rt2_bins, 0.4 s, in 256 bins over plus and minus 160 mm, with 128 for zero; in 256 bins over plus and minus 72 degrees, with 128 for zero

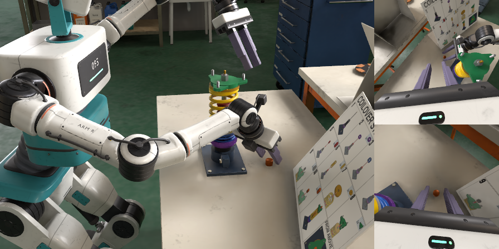R 650 51 30, 35 51 -79, 82 -57 -1, 48. L 580 163 283, 46 -30 -84, -54 -84 0, 35. Base. Camera 574 -985 670, -15 87 -46, 99 16 -2

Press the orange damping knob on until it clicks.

0 128 128 121 128 128 128 160 128 128 128 128 128 128 185 128 128 128
